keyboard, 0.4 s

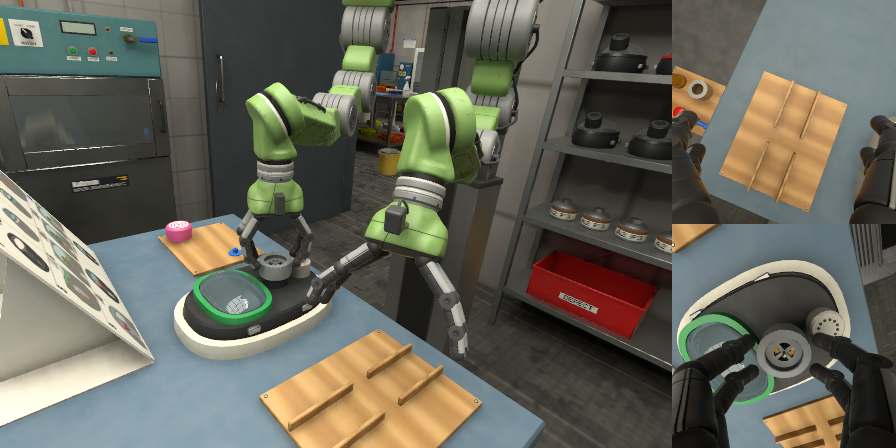R -89 336 620, 0 100 0, 96 0 29, 57, tips 18 -36 146, 18 36 146, -18 36 146, -18 -36 146. L 74 289 374, -21 89 -40, -88 0 47, 126, tips 18 90 136, 18 -90 137, -18 -90 136, -18 90 137. Base. Camera 435, 3 39 92, 100 -6 0

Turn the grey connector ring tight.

R> f3 q36
